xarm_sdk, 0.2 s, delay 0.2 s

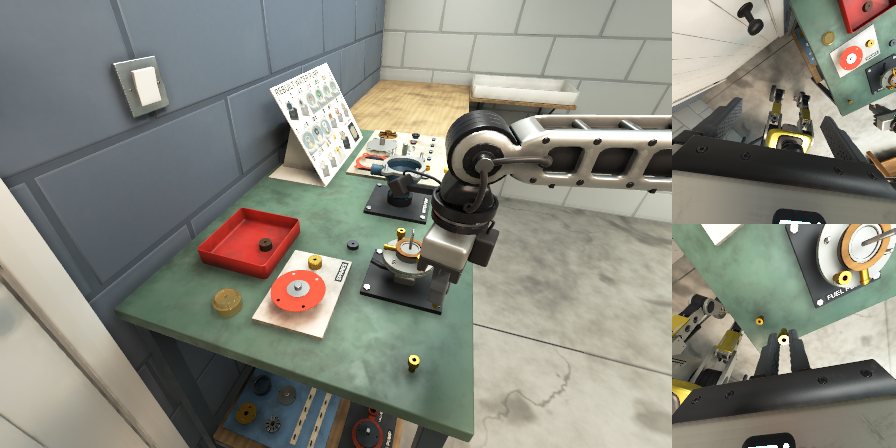R 330 -295 129, 0 0 -100, 53 -85 0, 15. L 380 136 457, 0 0 -100, 0 -100 0, 110. Base. Head -25 36. Camera 119 -37 461, 73 -34 -59, -42 -91 0
right.set_servo_cartesian([330.4, -294.6, 128.5, 180.0, 0.2, 32.2])
right.set_gripper_position(115)
left.set_servo_cartesian([380.1, 135.8, 457.5, 179.9, -0.1, 0.1])
left.set_gripper_position(850)
base.move(0.0, 0.0, 0.0)
head.move(-25.0, 36.0)

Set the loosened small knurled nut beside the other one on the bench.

right.set_servo_cartesian([329.3, -294.1, 55.6, 180.1, 0.0, 29.6])
right.set_gripper_position(70)
left.set_servo_cartesian([380.3, 135.7, 457.4, 180.0, -0.1, 0.0])
base.move(-0.1, 0.0, 0.0)
